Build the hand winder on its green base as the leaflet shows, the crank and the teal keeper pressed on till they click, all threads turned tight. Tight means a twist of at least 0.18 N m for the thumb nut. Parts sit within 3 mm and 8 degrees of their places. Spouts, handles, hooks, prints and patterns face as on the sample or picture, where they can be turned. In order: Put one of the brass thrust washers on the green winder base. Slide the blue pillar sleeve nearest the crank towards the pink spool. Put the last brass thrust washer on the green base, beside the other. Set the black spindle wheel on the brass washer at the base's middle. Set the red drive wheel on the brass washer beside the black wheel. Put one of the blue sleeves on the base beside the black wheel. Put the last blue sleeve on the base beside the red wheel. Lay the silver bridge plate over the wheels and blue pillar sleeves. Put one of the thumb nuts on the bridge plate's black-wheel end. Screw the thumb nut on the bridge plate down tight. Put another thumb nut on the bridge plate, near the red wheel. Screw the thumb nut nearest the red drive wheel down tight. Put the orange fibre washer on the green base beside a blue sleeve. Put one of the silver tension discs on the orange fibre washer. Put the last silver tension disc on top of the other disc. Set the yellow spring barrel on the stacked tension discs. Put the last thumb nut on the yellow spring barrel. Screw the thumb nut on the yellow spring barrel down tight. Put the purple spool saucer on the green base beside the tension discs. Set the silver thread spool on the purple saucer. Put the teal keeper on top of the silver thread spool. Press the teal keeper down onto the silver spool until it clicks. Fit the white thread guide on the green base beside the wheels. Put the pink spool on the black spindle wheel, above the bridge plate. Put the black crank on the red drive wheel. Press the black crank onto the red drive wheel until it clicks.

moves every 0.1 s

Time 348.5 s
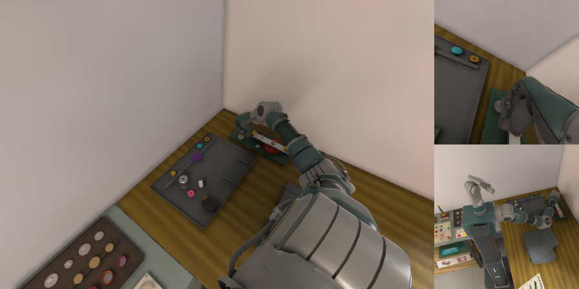C548 R525663405500600500442500582012t517528606i517565608m506544569r490541561l478540555e564609308 E454548

hold
hold
hold
R500503499
R500507499
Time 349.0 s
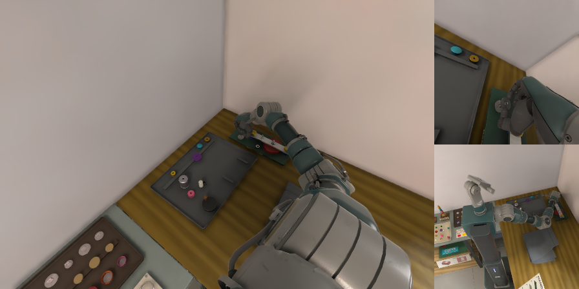C548 R525664405500600500443500582012t517528606i517565608m506544569r490541561l478540555e563609308 E454548

R500510498
R500509498
R500509498
R500508499
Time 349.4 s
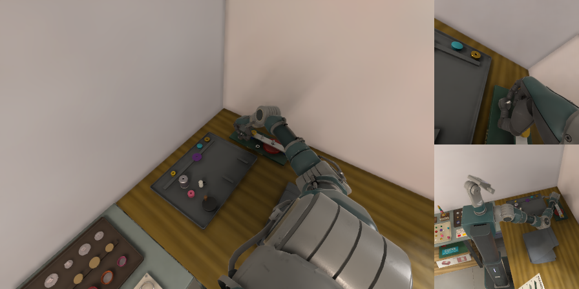C548 R525668405500600500443500582012t517528607i517565608m506544569r490541561l478540555e562610308 E454548

R500505499
Rt499501499i501496498l500500501
Rt499501500i500499500l500500501
R500499498t500499500i500501500l500500499
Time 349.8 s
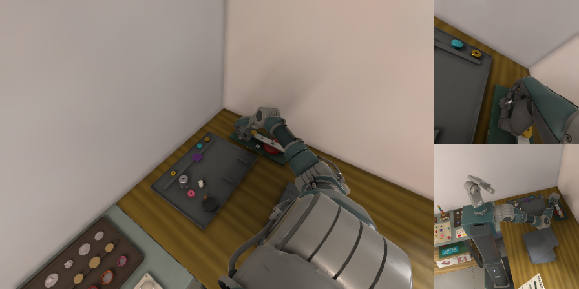C548 R525669405500600500443500582012t517527607i518565608m506544569r490541561l478540556e561611308 E454548

Ri500502500l500500499
Rt500497500i500503500
Rt500497500i500503500
Rt499495500i499505500m500500501r500500501l500500501
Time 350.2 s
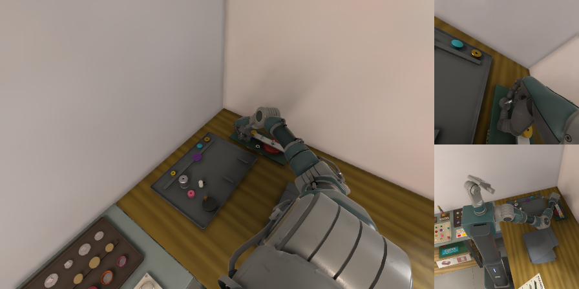C548 R525669405500600500443500582017t517524607i517568608m506544569r490541561l478540555e561611308 E454548

Rm500500503r500500502l500500502
Rm500500504
Rm500500504r500500502
Rr500500502l501500502
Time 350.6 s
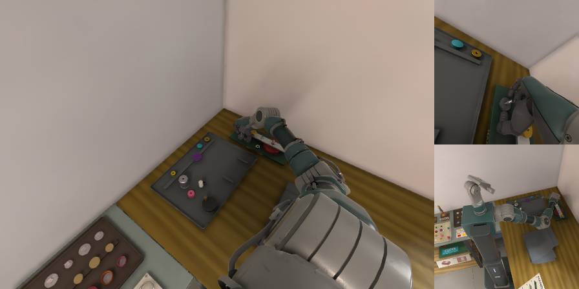C548 R525669405500600500443500582021t516521607i517572608m506544573r490541564l478540557e561611308 E454548

Rm500500502r500500502
Rr500500502
Rl500500501
Rr500499501
R500497499
R500492499l500499501
R500485498
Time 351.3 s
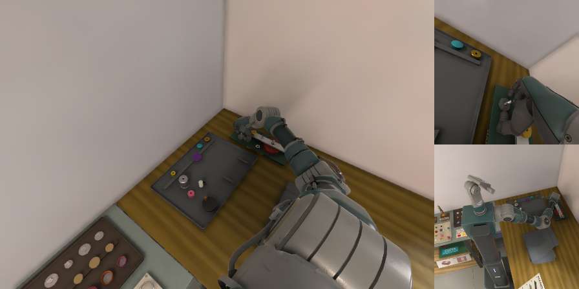C548 R525668405500600500443500582021t516521607i517572608m506544574r490540566l478540559e562610308 E454548

R500477498
R500470498
R500463498l501500500
R499460498
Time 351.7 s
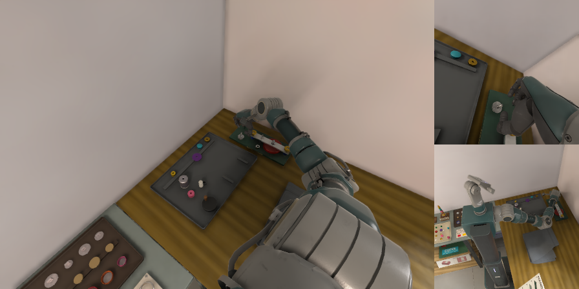C548 R525659405500600500443500582021t516521607i517572608m506544574r490540566l478539560e566607308 E454548

R499462498
R500470498
R500483498
hold
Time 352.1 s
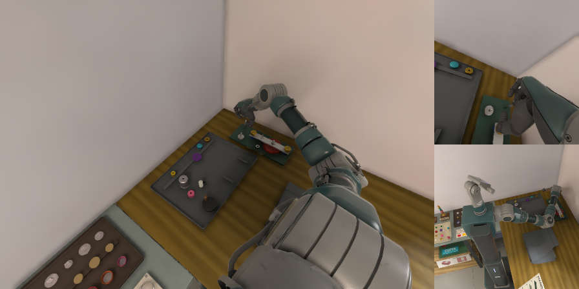C548 R525645405500600500443500582021t516521607i517572608m506544574r490540566l479539559e569603310 E454548

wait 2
R500499498
Rt501498504i500504506m500500504
Rt501490513i501514515m499504522
Rt502478517i503526516m498527543
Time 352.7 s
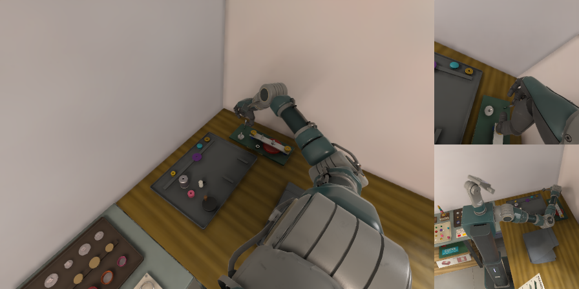C548 R525645405500600500443500582026t517519611i516577615m506543581r490540566l479539559e569603310 E454548

Rt498471512i504527510m499552545
Rt499477505i505516503m499556529
Rt498488500i505507500m502537508
Rt499495499i503503499m502518500
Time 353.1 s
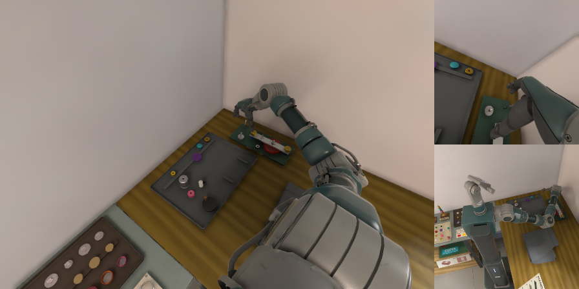C548 R525645405500600500443500582094t516491624i521603625m505595626r490540566l479539559e569603310 E454548

hold
hold
R492498493500494500500t500501500i500497501m500499500
R483498487500488500500t500506502i500494502m500496500
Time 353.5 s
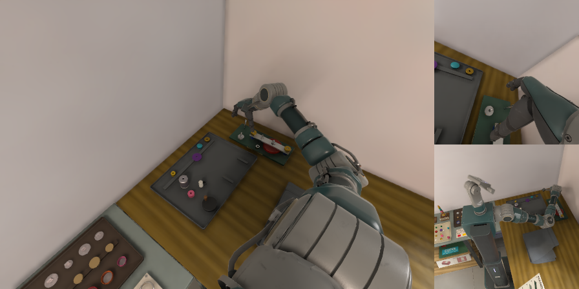C548 R523645404500600500441500580096t515488623i523606624m506605625r490540566l479539559e568603310 E454548

R477499483500484499500t500502500i500497501m500498500
R473499481500482499500t500501500m500499500
R472499479500481500500
R472498479500480501500
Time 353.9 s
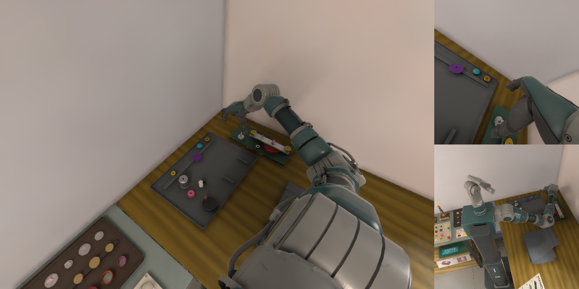C548 R514644398501600500425501566096t516491624i523602625m506603625r490540566l479539559e567603310 E454548

R472499479500480500500
R472499480500481500500
R471499479500481500500
R472498479500481500500
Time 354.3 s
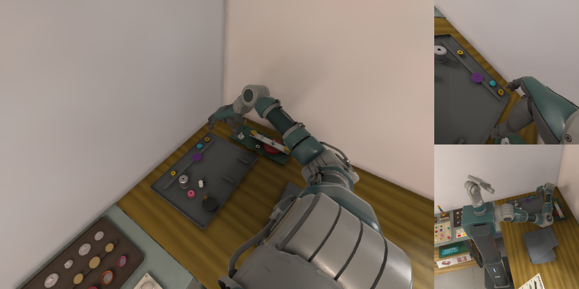C548 R501644389501600500408500539096t516491624i523603625m506603625r490540566l479539559e564604312 E454548

R472498479500481500500
R472499479500481500500
R472500479500480500500
R472499480499480500500
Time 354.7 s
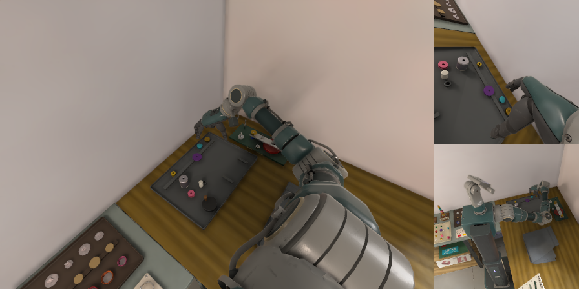C548 R489644381501600501401501511096t516491624i523603625m506603625r490540566l479539559e559605315 E454548

R472499480499481501500
R472499480500481501500t499506501i500497500m500497500
R472499479500481500500t499511501i500491500m500492500
R472499479500481500500t500515501i500488500m500488500
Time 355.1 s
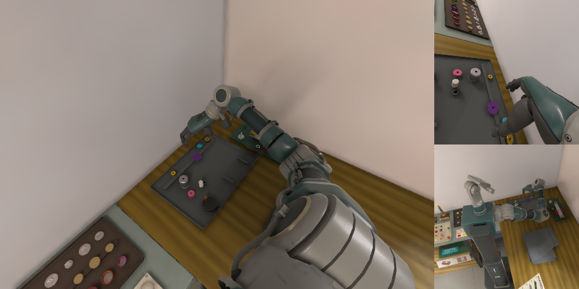C548 R477644373500600500402500483089t515496624i523599626m506600625r490540566l479539559e551606318 E454548

R472500479500481500500t500512500i501489500m500488500
R472500480500481500500t500510500i501489500m500488500
R472501480500481500500t500511500i500488500m500488500
R472503479500481500500t500512500i500488500m500488500
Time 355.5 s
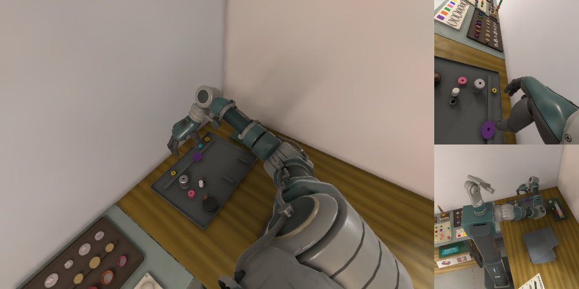C548 R467644366500600500409500459063t515509625i524586626m506587625r490540566l479539559e541607321 E454548

R473505480500481500500t500510500i500488500m500488500
R475507481500483500500t500509500i500488500m500488500
R479508484500486500500t500508500i500494500m500495500
R484510488500489500500t500503500i500496500m500495500
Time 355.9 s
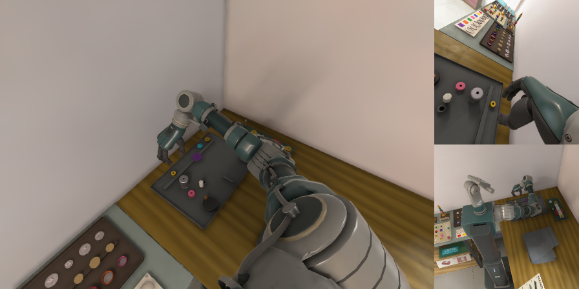C548 R455647357500600500424500435033t515522625i524570626m506571625r490540566l479539559e531608323 E454548

R489512492500492500500m500499500
R493516493500495500500t500504499i500496499m500496499
R496521496500497500500t500502500i500499500m500499500
R498525497t500507498i499497499m500497499
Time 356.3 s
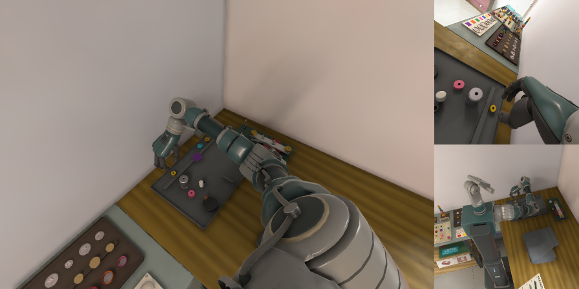C548 R451654355500600500430500429027t515526624i524567625m506568625r490540566l479539559e526610322 E454548

R500524499t500500501i500501500m500500501
R500520499t500499500i500501500
R500511499
hold
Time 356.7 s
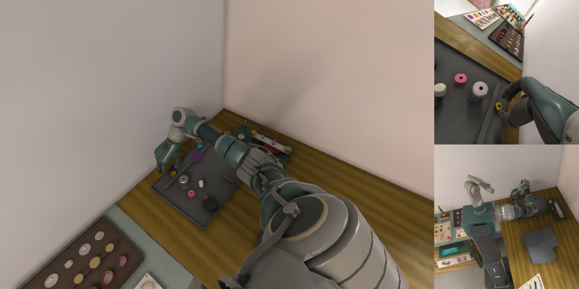C548 R451662355500600500430500428027t515526624i524568625m506568626r490540566l479539559e525611320 E454548

hold
R501499498m500500499
hold
hold
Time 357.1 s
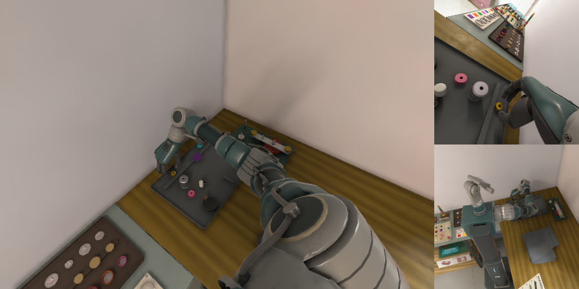C548 R451662355500600500430500428028t515525624i524568625m506568625r490540566l479539559e525611320 E454548

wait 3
R500505499500502500500
R501510498500503500500
R501512498500503500500
R500509499
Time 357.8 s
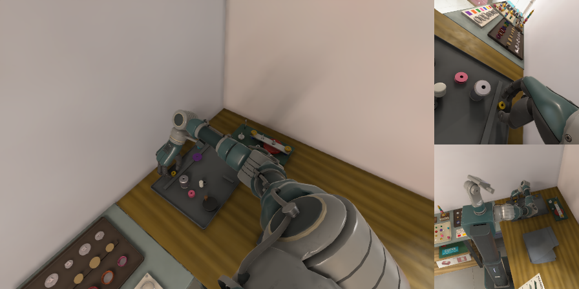C548 R452666355500600500428500431028t515525624i524568625m506568625r490540566l479539559e525613319 E454548

R500507499
R500506498
hold
hold
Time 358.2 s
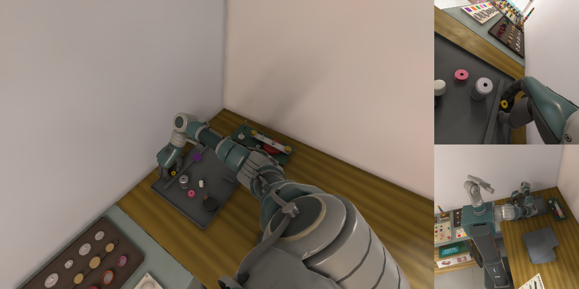C548 R451668355500600500428500431028t515525624i524568625m506568625r490540566l479539559e525613319 E454548

R500501499
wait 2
Rt500502500i500498500m500498500
Rt500504500i500496500m500496500
hold
Rt500505500i500495500m500496500
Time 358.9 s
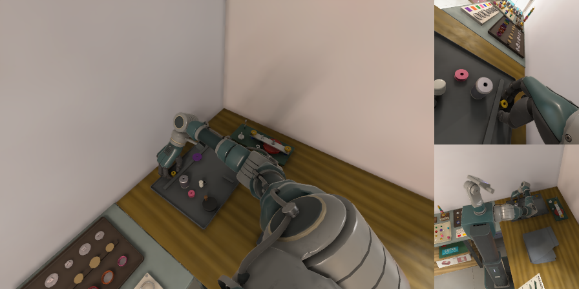C548 R451668355500600500428500431025t515526624i524566625m506566625r490540566l479539559e525613319 E454548

Rt500505500i500496500m500496500
Rt500505500i500496500m500496500
Rt500506499i500495500m500496500
Rt500507499i500495500m500496500
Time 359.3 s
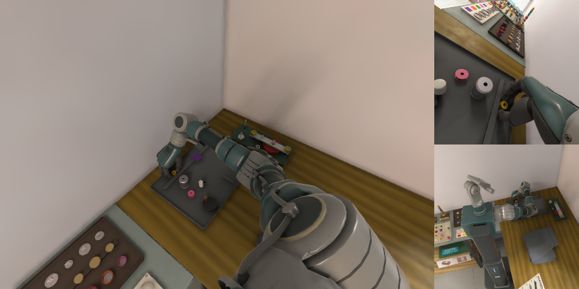C548 R451668356500600500428500431018t515528625i524560625m506560625r490540566l479539559e524613319 E454548

Rt500508499i500495500m500496500
Ri500494500m500496501
Rt500501499i500499499m500496500
Rm500495500
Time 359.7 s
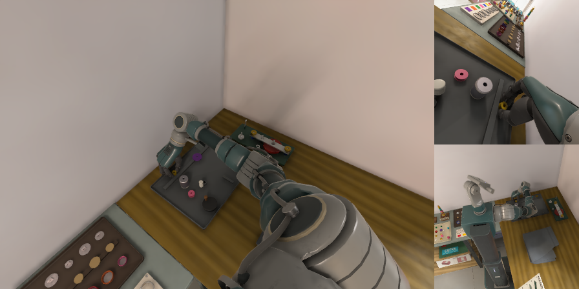C548 R451668355500600500428500431012t515529625i524557626m506556626r490540566l479539559e524613319 E454548

Rt500505499i499497499m500499499
Rt500510498i499494499m500498499r500500499l500500499
Rt501515497i499492499m500497498r500500497l500500497
Rt501516496i499492498m500495498
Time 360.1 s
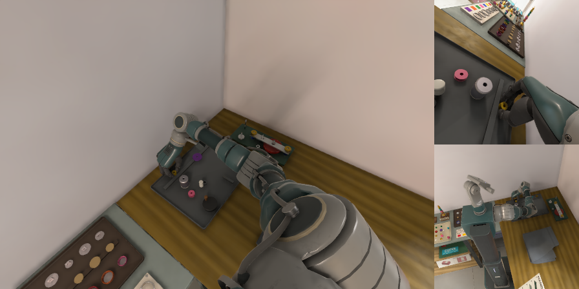C548 R451668355500600500428500431011t515530625i524556626m506555625r490540565l479539558e524613319 E454548

Rr500500497
Rm499495497r500500497l501501497
hold
Rr500500497
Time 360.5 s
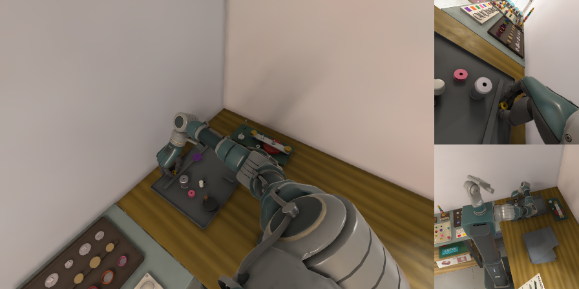C548 R451668355500600500428500431010t515530625i525556626m506555625r490540561l479540555e525613319 E454548

Rr500500497l500500498
R501500498
R501495497m500496498r500501497l500500498
R501487498
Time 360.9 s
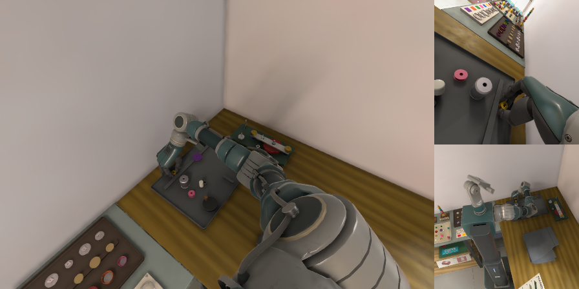C548 R451668355500600500428500431009t515531625i525556626m506555625r491540558l479540553e525613319 E454548

R500474498i498492497m500495498l500501499
R501463499
R505455502500503500500i497492497r499501499l500501499
R512452506500507500500
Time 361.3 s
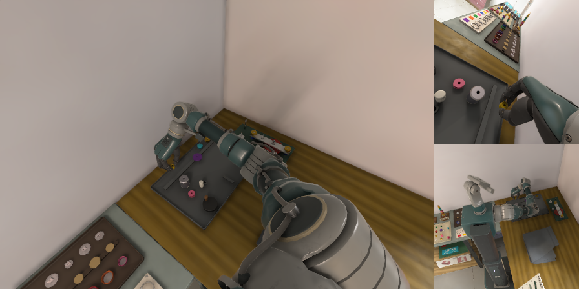C548 R452654356500600500427500432009t515531625i525556626m506556625r490541557l479541552e528610321 E454548

R520463512500512500500
R526478516500517500500r500502499l500501500
R529491518500519500500t502512497
R530497519500519500500t501510498i499493498m500496499
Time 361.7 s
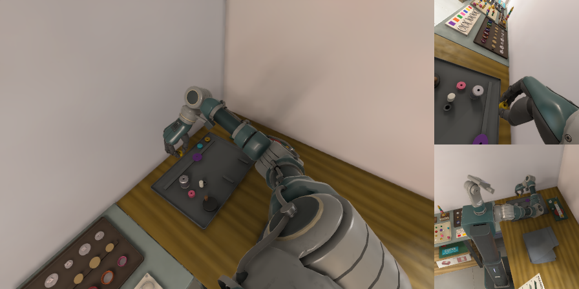C548 R462643362500600500413500450009t515531625i524556626m506555625r490543556l478542551e539607322 E454548

R529499519500519500500
R529499519500519500500
R529499518500518500500i498493497m500496498r500500501
R530499518500518500500
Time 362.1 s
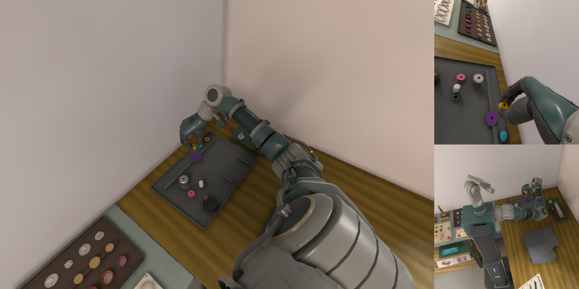C548 R473643370500600500404500472010t516531625i525556626m506556626r490543556l478542551e549606319 E454548

R529499518501519500500
R529499519501519500500
R529499519500518500500
R529499519500519500500
